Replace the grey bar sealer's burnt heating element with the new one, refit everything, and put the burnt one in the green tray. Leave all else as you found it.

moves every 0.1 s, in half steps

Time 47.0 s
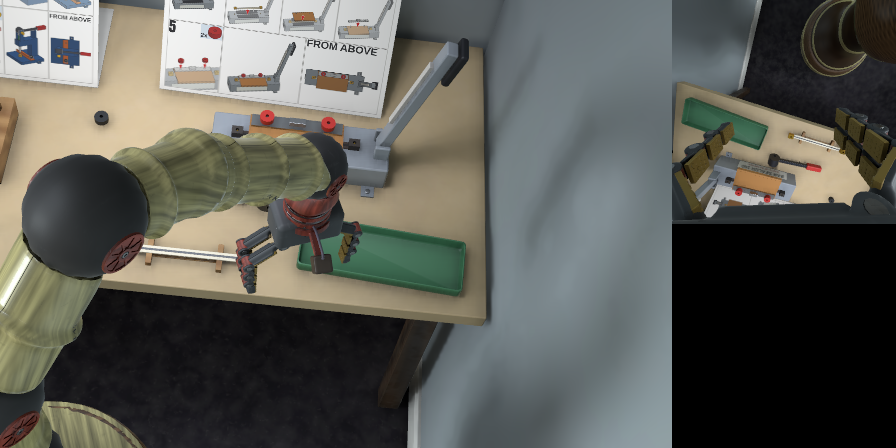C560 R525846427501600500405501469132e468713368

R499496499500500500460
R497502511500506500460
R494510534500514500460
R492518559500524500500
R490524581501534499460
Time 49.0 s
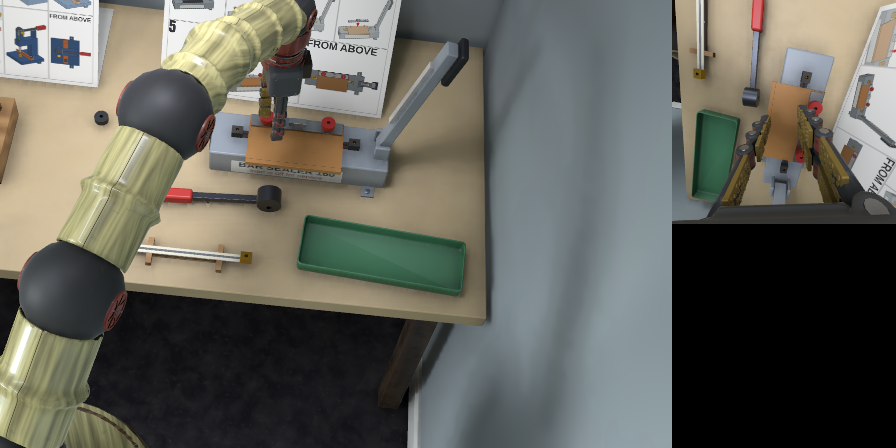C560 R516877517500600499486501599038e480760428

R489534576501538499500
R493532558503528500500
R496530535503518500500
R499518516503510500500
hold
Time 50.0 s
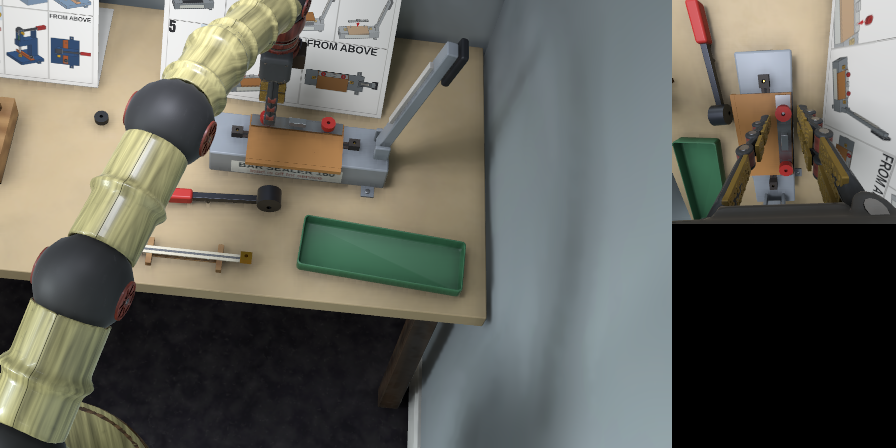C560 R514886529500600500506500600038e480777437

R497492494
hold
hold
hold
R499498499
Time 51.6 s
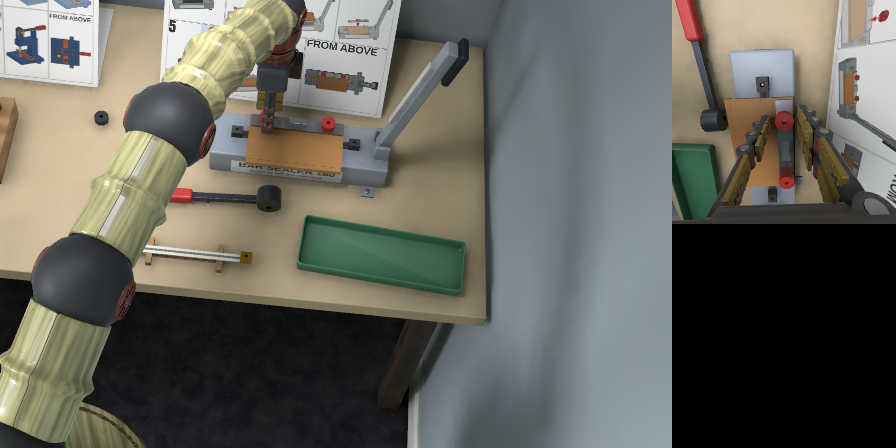C560 R514892528500600500505500600038e480779438

hold
R497496497500500500479
hold
hold
hold
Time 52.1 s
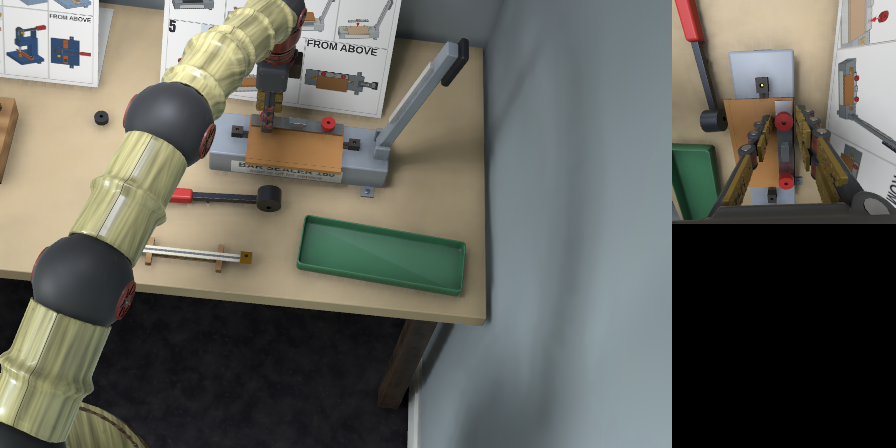C560 R513892529500600500505500600031e480780438

R500496497
hold
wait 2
R500496497500500500491
hold
hold
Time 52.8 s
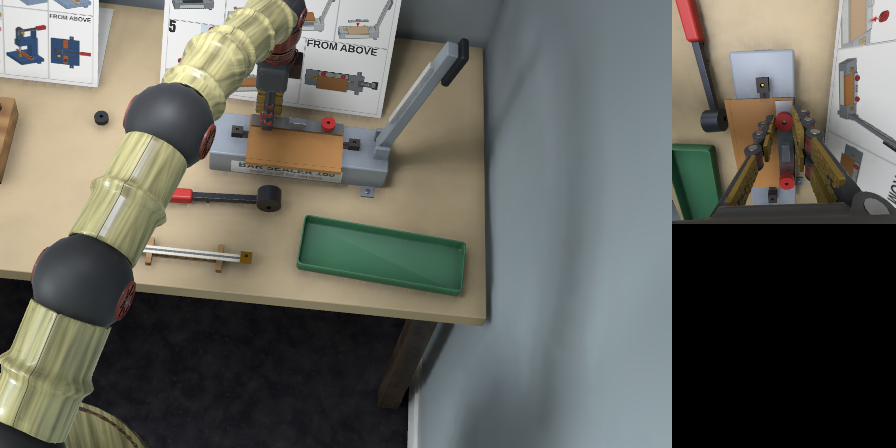C560 R513892528500600500505500600023e480780438

hold
hold
hold
hold
R499496499501454499500
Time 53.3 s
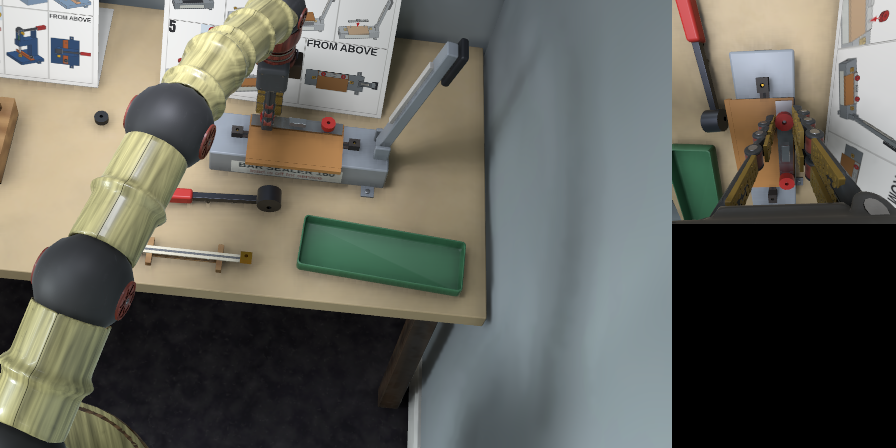C560 R513892528500600500501500600023e480780438

R499496499503408500500
R500496500501390501500
R500496500501390501500
R499496499503390500500
R499496499503390500500
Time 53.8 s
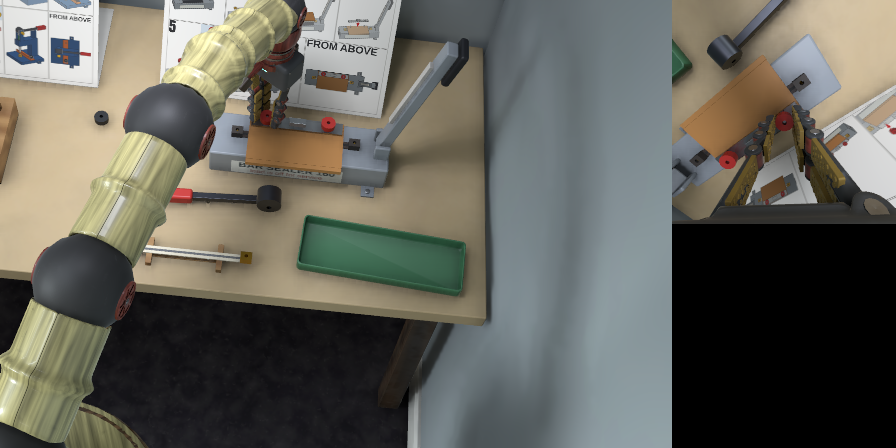C560 R513892529500600500415500552023e480780438

R499496499503390500500
R499496499501390501500
R499496499501390501500
R499496496501390501500
R499496496501390501500
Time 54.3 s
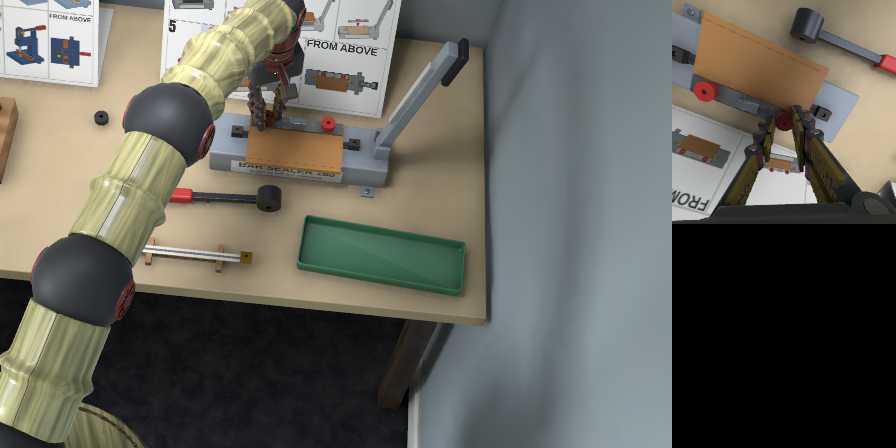C560 R513892529500600500407500462023e480780438

R499496496500390500500
R499496496500390500500
R499496496500390500500
R499496496501390499500
R499496496501390499500
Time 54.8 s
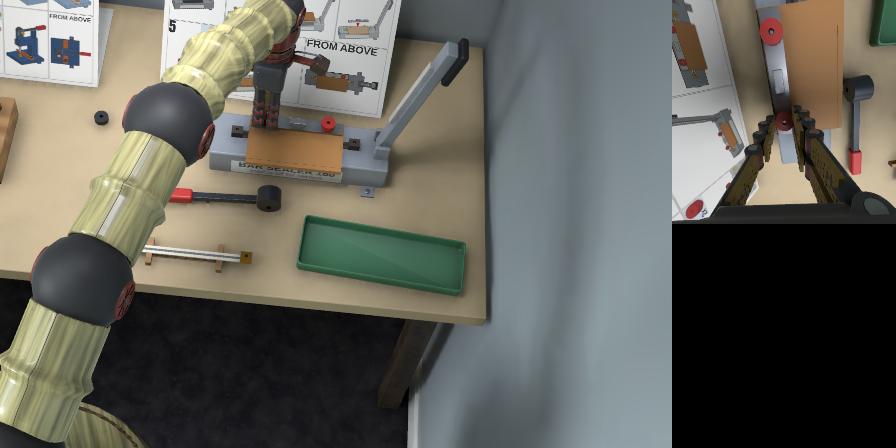C560 R513892529500600500496500400023e480780438

R500496494501390499500
R501496496503390500500
R501496496501390501500
R501496496500398500500
R501496496501436499500
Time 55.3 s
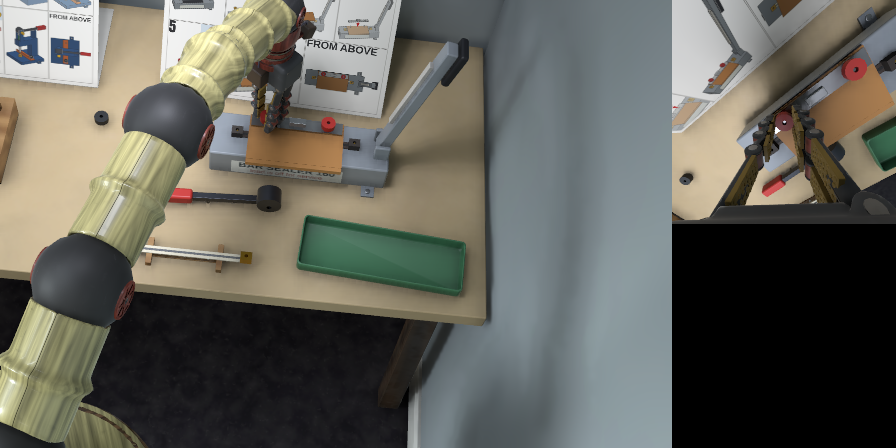C560 R513892528500600499580500441023e480780438

hold
hold
R500496497500500500500
hold
hold
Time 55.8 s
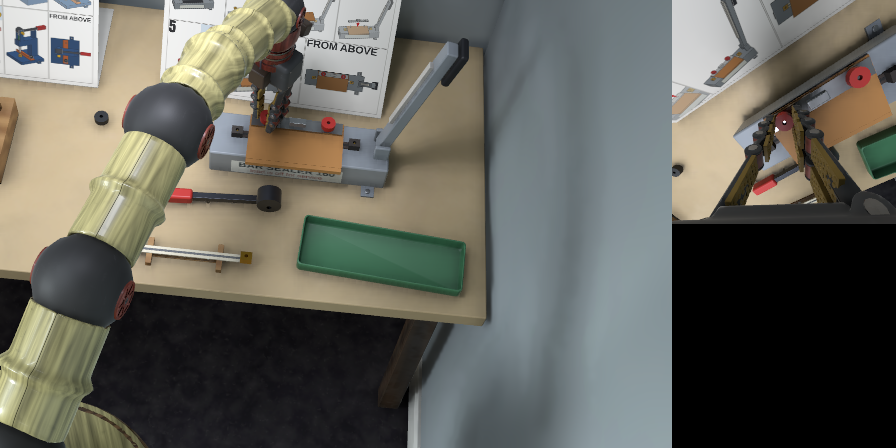C560 R513892528500600500583500444023e480780438

R501496496501500499510
hold
hold
R501496496500502500500
hold
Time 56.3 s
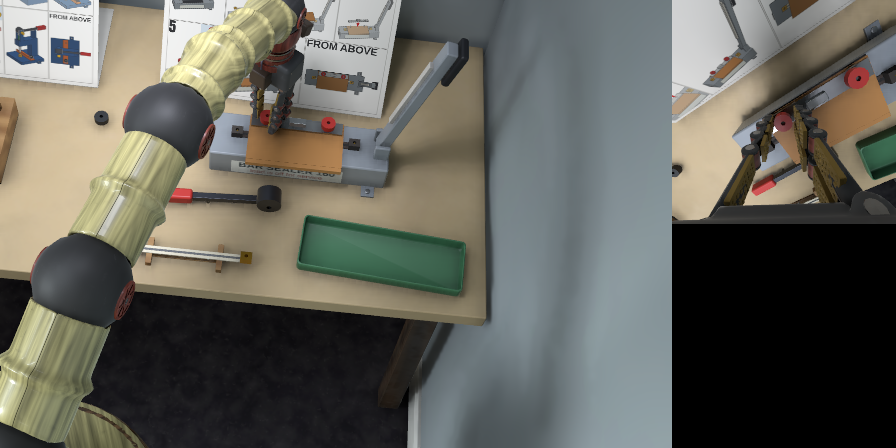C560 R514892528500600500583500444032e480780438

hold
R496494499501508499500
R496494499501546499500
R497496497500588500500
R499498496499608501500
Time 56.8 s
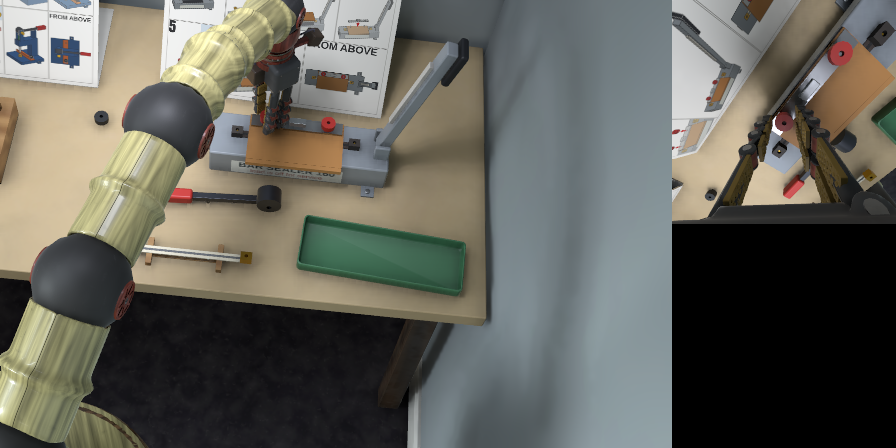C560 R513892528500600500551500414033e480779438

R500496497500610500500
R499494499500610500500
R499494499500610500500
R500496497499610499500
R500496497499608499500
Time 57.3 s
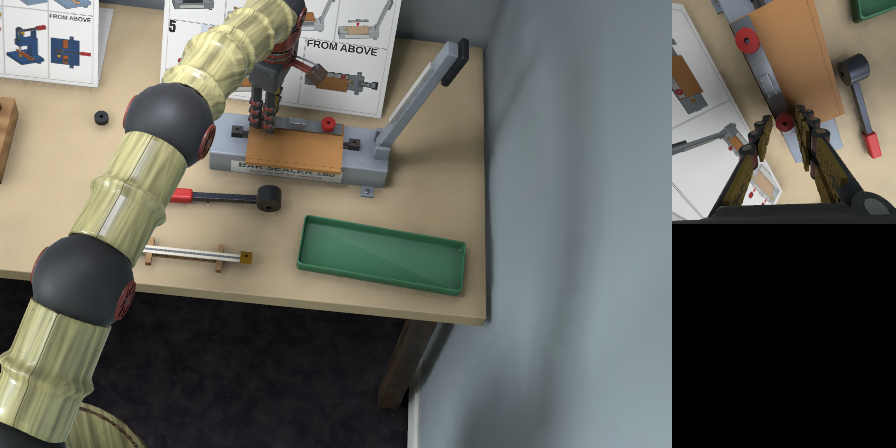C560 R513892529500600500451500413033e480780438

R497496497500608500500
R499496496500610500500
R500496497500610500500
R500496497500610500500
R500494497500610500500
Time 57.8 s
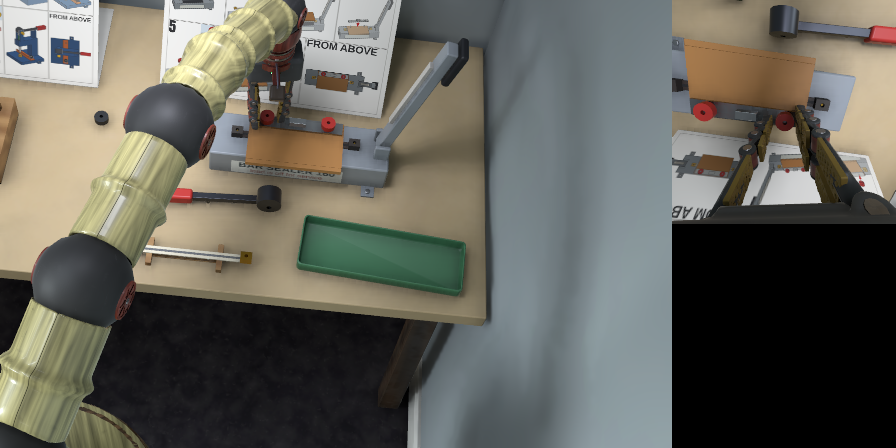C560 R513892529500600500400500498033e480780438

R499494496500610500500
R499496496500610500500
R499496496500610500500
R499496496500610500500
R499496496500608500500
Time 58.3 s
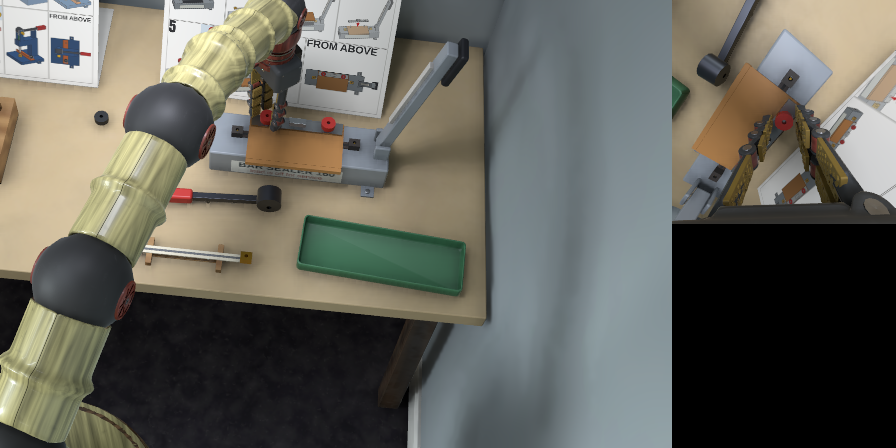C560 R514892529500600501448500585033e480780438

R499496496499608501500
R499496496499610501500
R499496496500610500500
R499494496499610499500
R499494496499610499500
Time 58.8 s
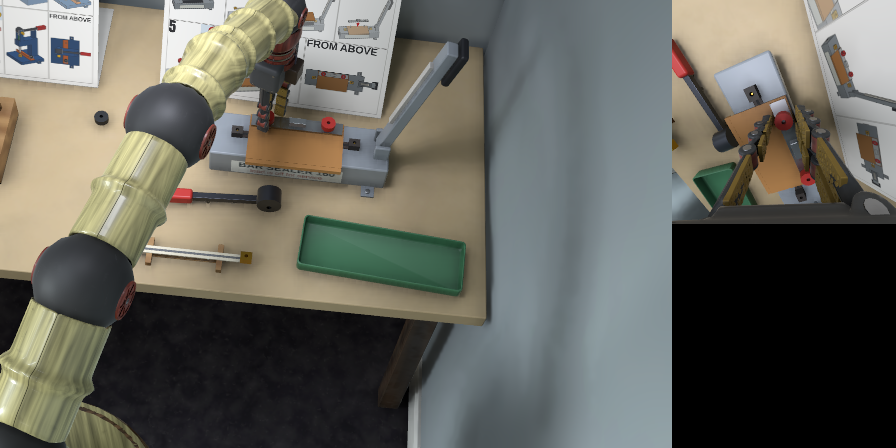C560 R514892528500600500538500593033e480780438

R497496497500610500500
R497496497500610500500
R499494496500610500500
R499496496501610499500
R497496497501602499500
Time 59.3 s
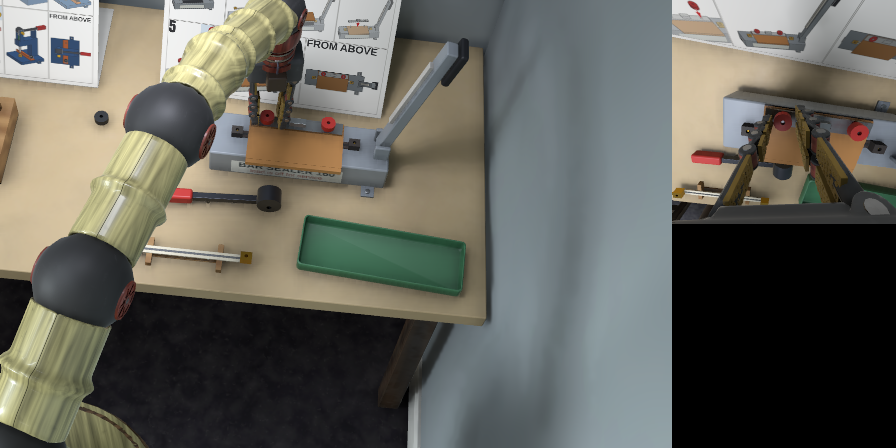C560 R514892528500600501600500504033e480779438

R497496497500562500500
R497496497500522500500
hold
R499496496500500500484
hold
hold
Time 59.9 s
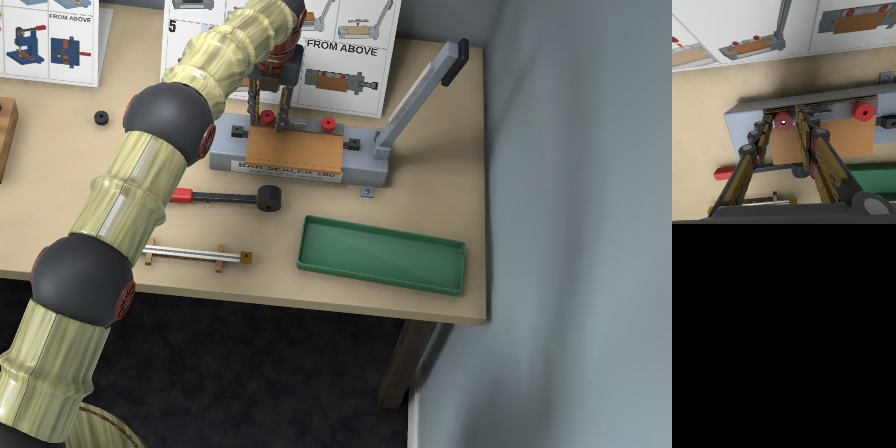C560 R513892528500600500599500485033e480779438

hold
hold
hold
hold
hold
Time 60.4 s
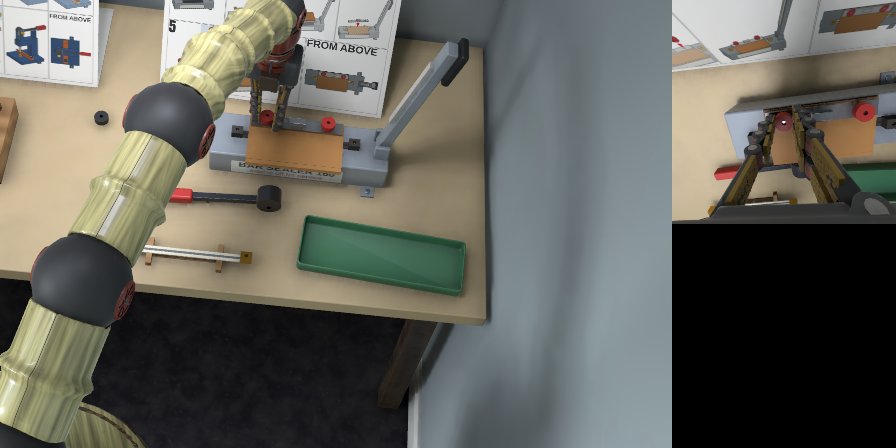C560 R513892528500600500599500486024e480779438

hold
R500494497500498500492
R500494497500492500500
R500494497500454500500
R500494497501412499500
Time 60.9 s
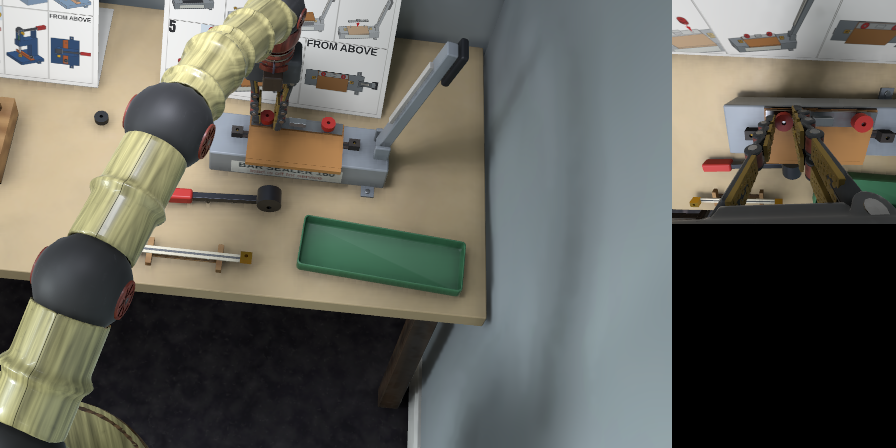C560 R513892528500600500600500510023e480780438

R500494497501394499500
R500494497500390500500
R500494497500390500500
R500494497501390501500
R500494497501390501500
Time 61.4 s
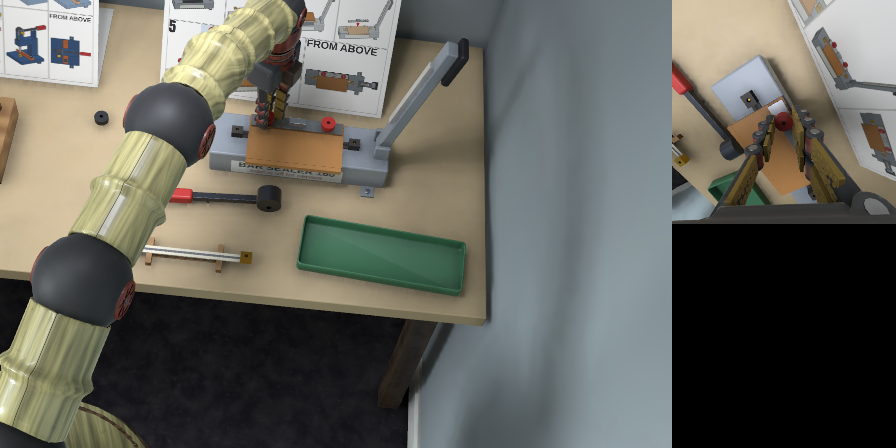C560 R513892528500600500542500591023e480780438

R500494497501390499500
R500494497501390499500
R500494497503390500500
R501494499501390501500
R501494499500390500500
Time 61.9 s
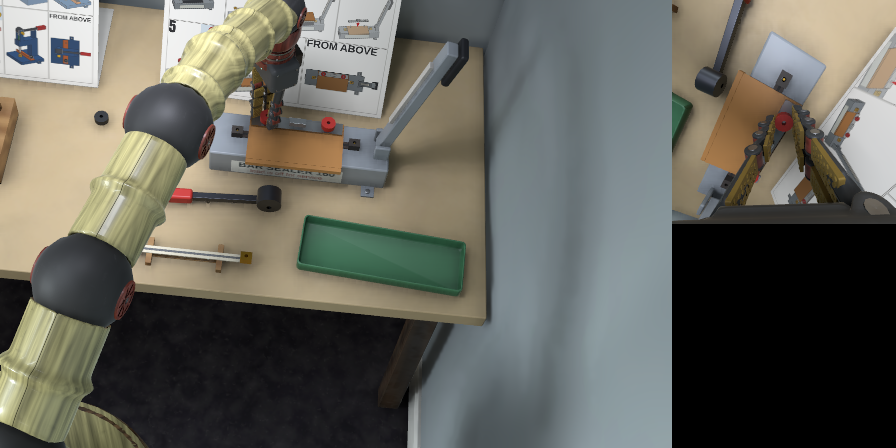C560 R513892529500600500443500582023e480780438

R500494497503390500500
R500494497503390500500
R500494497501390499500
R500494497500390500500
R500494497500390500500
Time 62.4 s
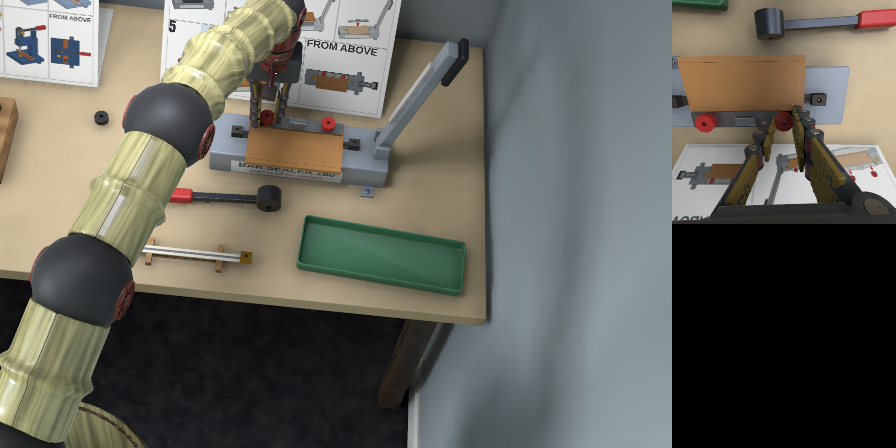C560 R513892529500600500400500503023e480780438

R500494497501390499500
R500494497501390499500
R500494497501390501500
R500494497501390501500
R500494497501390499500
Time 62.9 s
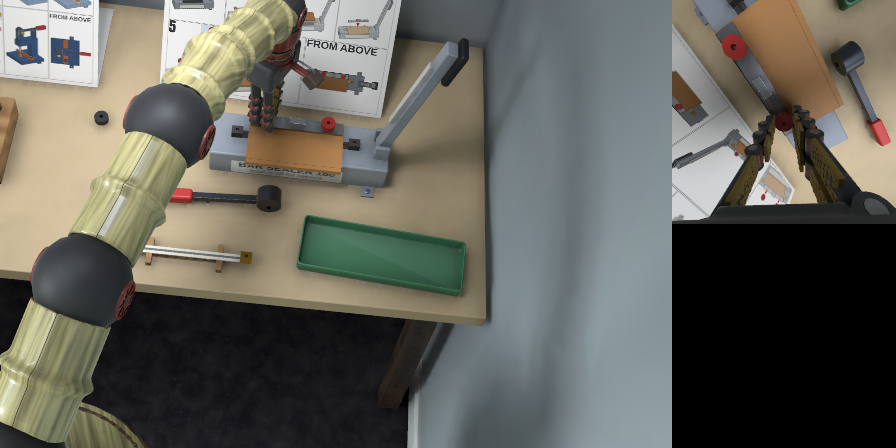C560 R513892529500600500456500410023e480780438

R500494497501390499500
R500494497501390499500
R500494497503390500500
R500494497503390500500
R500494497503390500500
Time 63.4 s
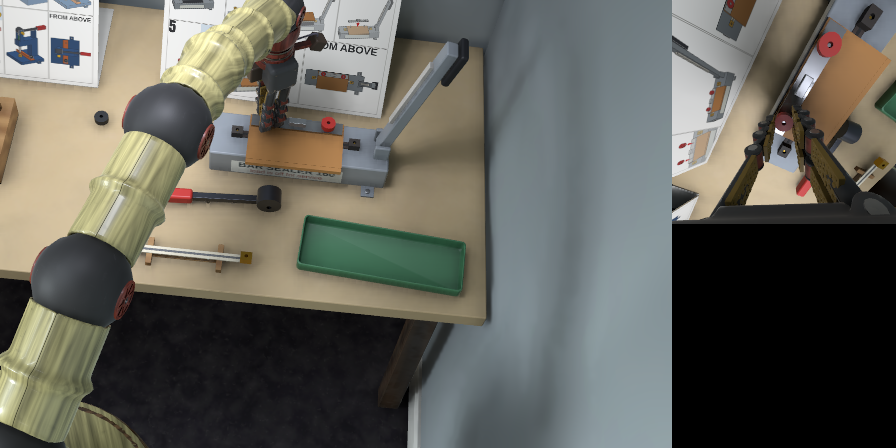C560 R513892528500600499556499417023e480780438

R500494497503398500500
R500494497503438500500
R500494497501478501500
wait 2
R500494497501502501510
hold
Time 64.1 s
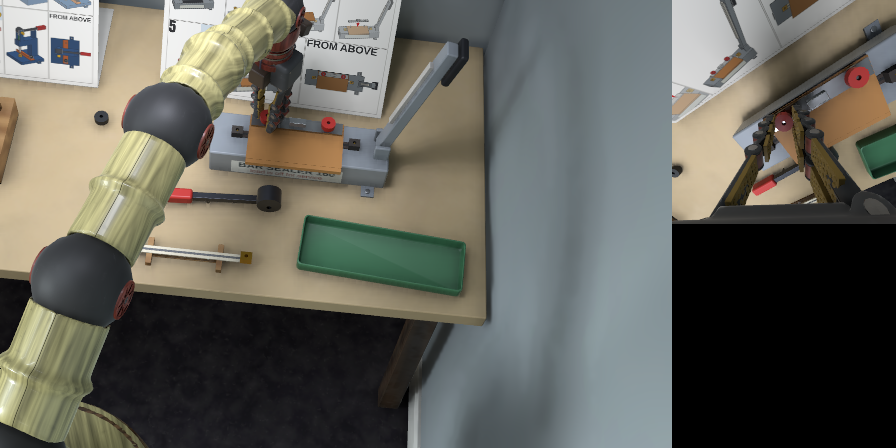C560 R513892528501600500583499444023e480780438

hold
hold
hold
hold
R496496496500508500500
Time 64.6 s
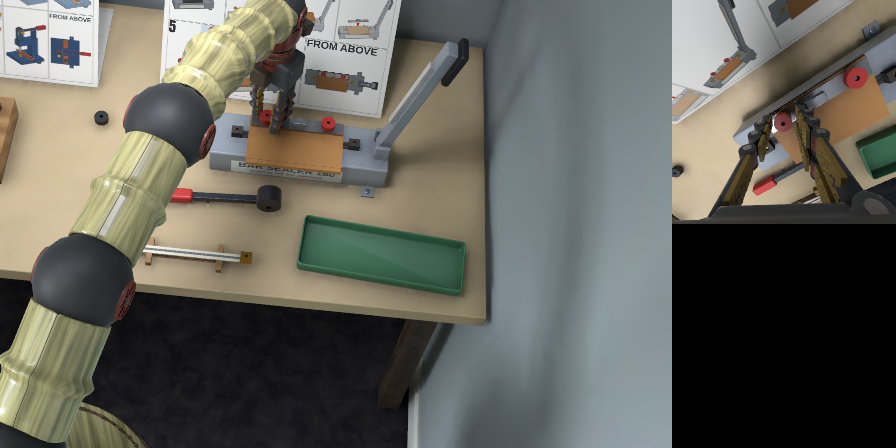C560 R514891528500600500582500443033e480780438

R496498496500546500500
R497496497500588500500
R499496499500606500500
R499496499500608500500
R500496497500610500500
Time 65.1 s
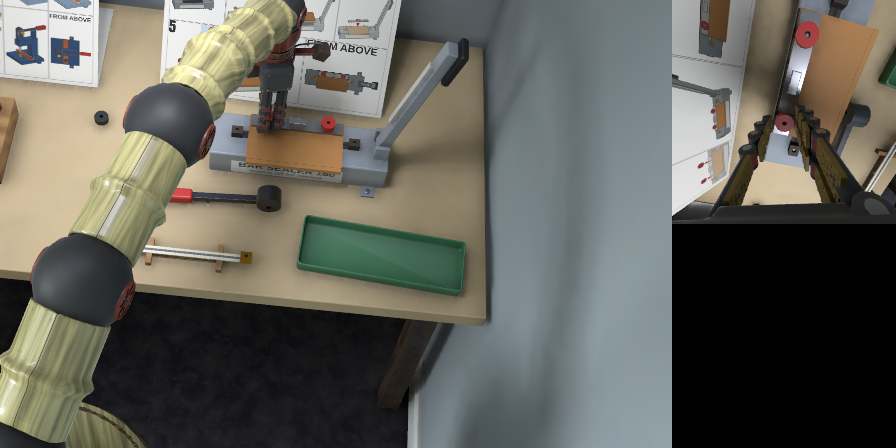C560 R513892529500600500512500401033e480780438

R500496497500610500500
R499496496499610499500
R497496497499610499500
R499494499500610500500
R500494497500608500500
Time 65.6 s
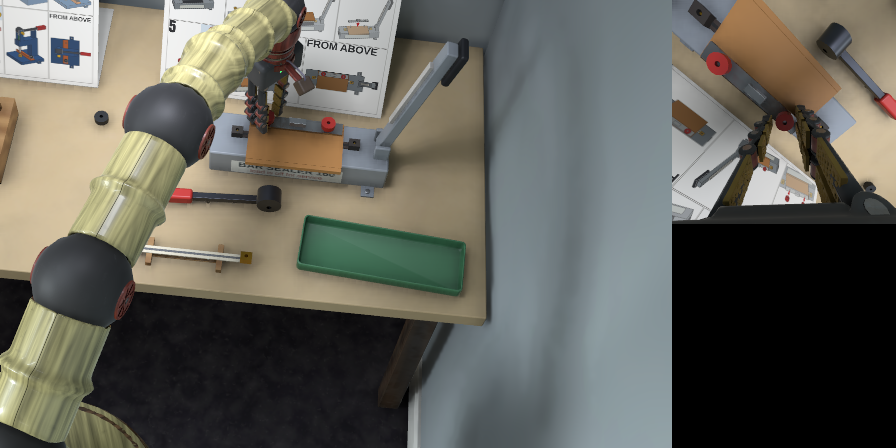C560 R513892529500600500427500432033e480780438

R501496496500608500500
R500496497500610500500
R499496496500610500500
R499496496500610500500
R499496496500610500500
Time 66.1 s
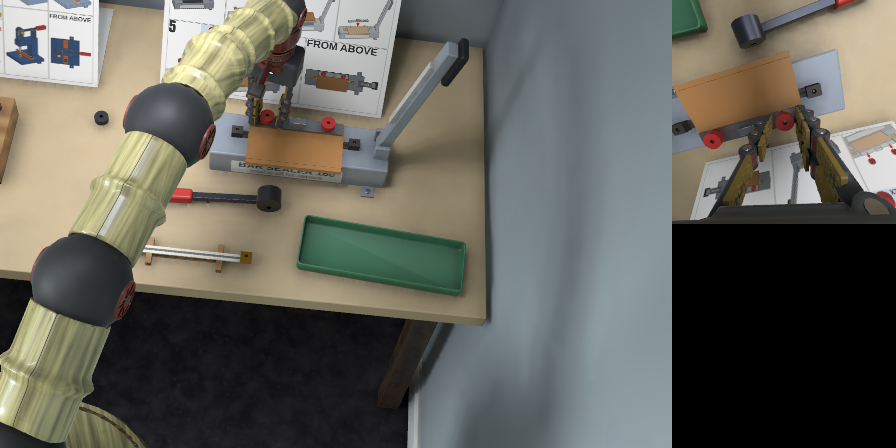C560 R514892529500600501404500529033e480780438

R500494497500610500500
R499494496499610501500
R499496496499608501500
R499496496500608500500
R499496496499610499500
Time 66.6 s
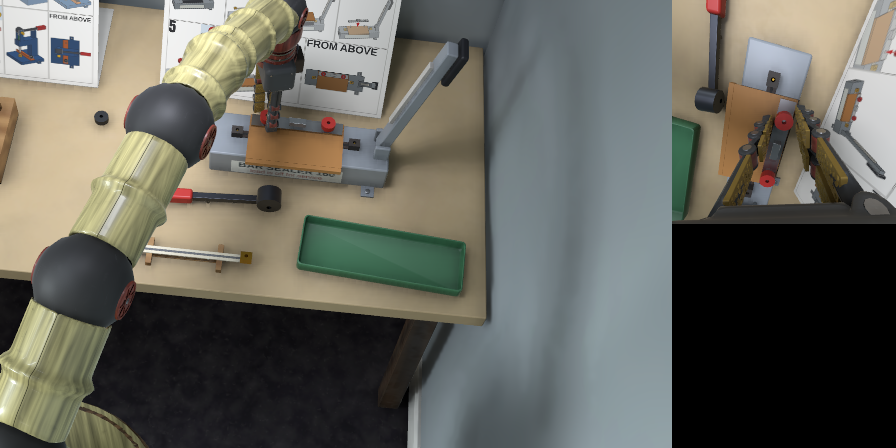C560 R514892529500600500486500599033e480780438

R499494496500610500500
R497496497500610500500
R499496496500610500500
R497496494500610500500
R499496496500610500500
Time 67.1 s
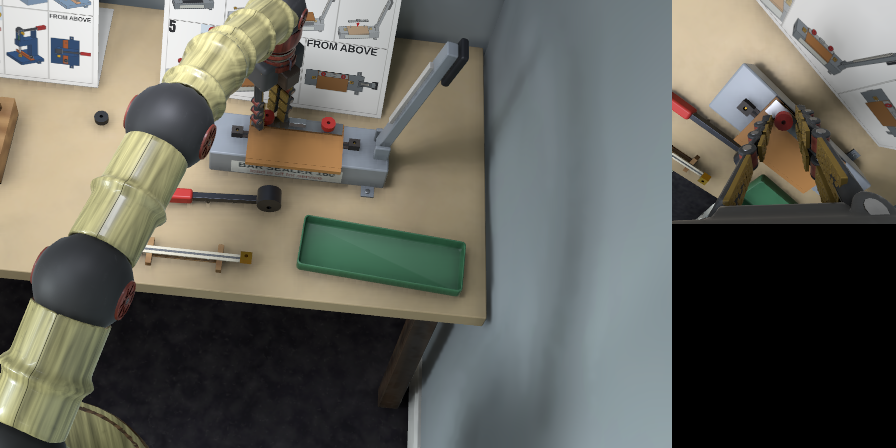C560 R514892528500600500579500562033e480779438

R497494497500608500500
R497496497499608499500
R497496497499602499500
R497496497500564500500
hold
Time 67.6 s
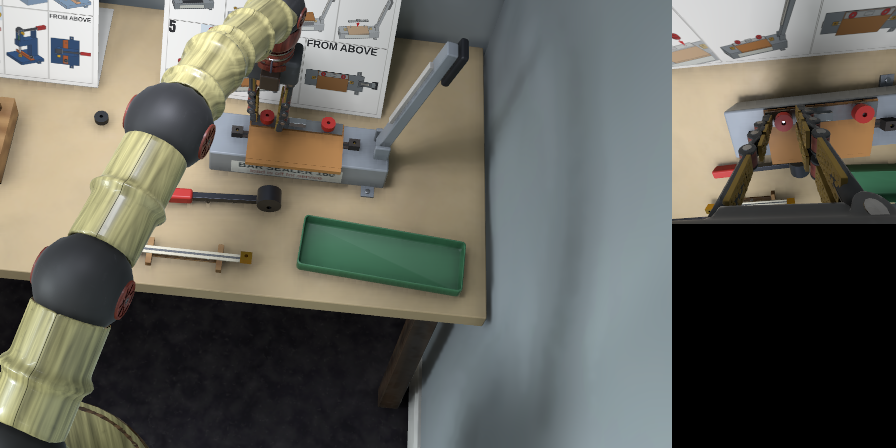C560 R513892528500600500599500487033e480780438

hold
R500496497500500500484
hold
hold
hold
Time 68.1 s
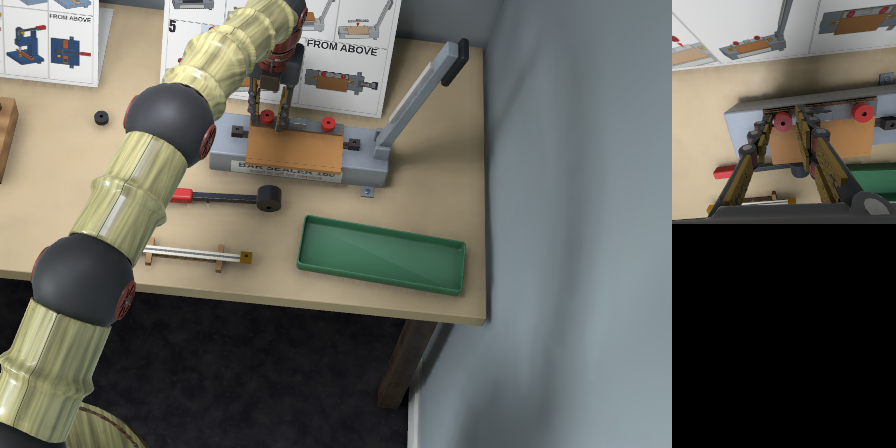C560 R513892528500600500599500486033e480780438

hold
hold
hold
hold
R501494496501500499500
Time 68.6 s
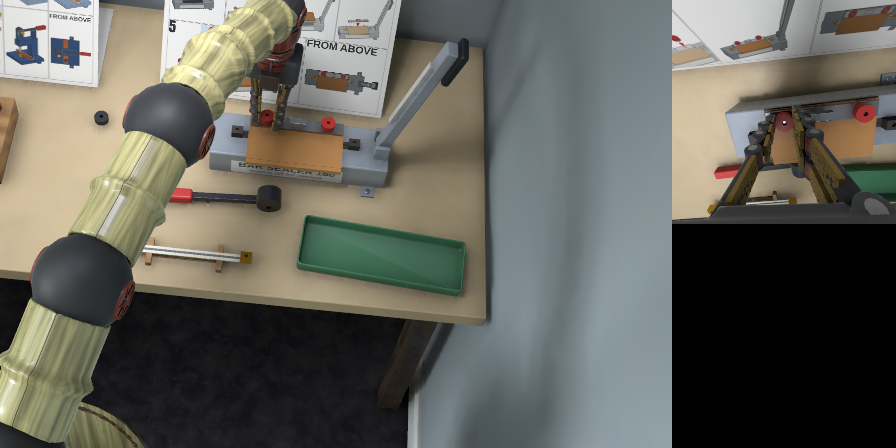C560 R513892529500600500599500486023e480780438

R501494496501500499492
R501494496501492499500
R501494496500454500500
R501494496500412500500
R501494496501394499500
